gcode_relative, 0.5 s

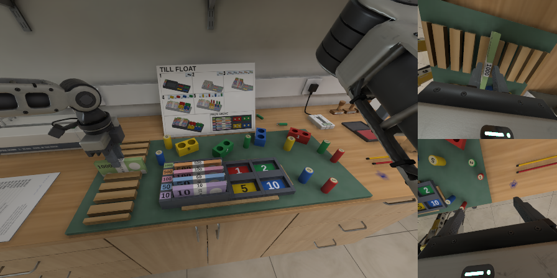R 381 -527 221, 0 0 -100, 0 -100 0, 110. L 470 226 87, 0 0 -100, 100 -1 0, 23. Base. Camera 124 -11 435, 76 -10 -65, -13 -99 0

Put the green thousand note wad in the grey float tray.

T2 G91 G1 X0.2 Y0.2 Z-1.6 A0.0 B0.0 C0.0 S0.1
